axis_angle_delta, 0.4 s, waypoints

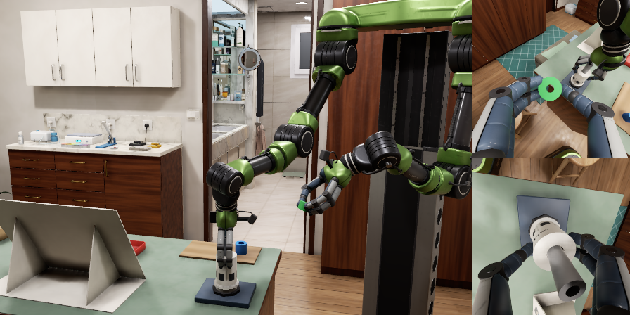R 668 -253 905, 17 13 -98, 81 54 21, 50, tips 0 -34 145, 12 33 146, -12 33 146. L 595 -50 1082, 70 -35 -62, -45 -89 0, 24, tips 0 21 145, 12 -20 146, -12 -20 146. Base. Camera 1543 443 1399, -78 -59 -18, -60 80 1

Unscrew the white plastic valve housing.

right position: 0.2 0.0 0.1; rotation: 0.00 -0.01 1.00 61.5; gripper: 3.5; thumb: 0.0 3.0 -1.1; index: 0.0 -2.4 -0.7; middle: 0.0 -2.5 -0.7
left position: 0.0 0.0 0.0; rotation: 0.02 0.94 -0.34 0.1; gripper: 0.9; thumb: 0.0 -2.5 -1.0; index: 0.0 2.4 -1.1; middle: 0.0 2.4 -1.1
base: 0.0 0.0 0.0
